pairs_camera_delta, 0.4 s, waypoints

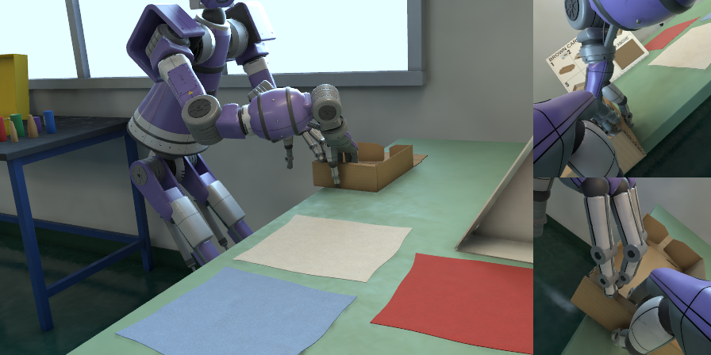R 179 9 1452, 2 99 15, 51 -14 85, 4, tips 16 44 123, 22 62 124, 4 62 123, -13 62 120. L 102 -42 1515, 25 96 7, -68 12 73, 96, tips 15 12 123, 21 -109 123, 4 -106 125, -13 -107 121. Base. Camera 1228, -8 -96 -27

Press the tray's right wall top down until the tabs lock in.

R: position x=-2 y=+14 z=+4 rotation rx=-0.2 ry=-0.6 rz=+1.0 grip=-3 thumb thumb_x=+1 thumb_y=+10 thumb_z=-4 index index_x=-1 index_y=-4 index_z=-1 middle middle_x=+0 middle_y=+2 middle_z=+1 ring ring_x=+0 ring_y=+0 ring_z=+1 | L: position x=+3 y=+11 z=+5 rotation rx=+2.4 ry=-0.9 rz=+1.5 grip=-7 thumb thumb_x=+0 thumb_y=+1 thumb_z=+0 index index_x=-1 index_y=+20 index_z=+5 middle middle_x=+0 middle_y=+0 middle_z=+0 ring ring_x=+0 ring_y=-1 ring_z=-1 | base forward=+0 left=+0 turn_left=+0.0
